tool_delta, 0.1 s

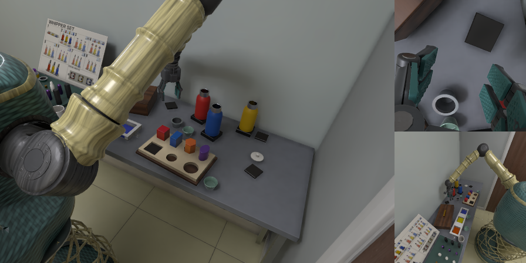R -66 657 1065, 0 100 1, 91 0 41, 68. Base. Camera 765, 7 63 77, 99 -10 0

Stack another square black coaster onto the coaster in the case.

R533522521498501508500 B500500500
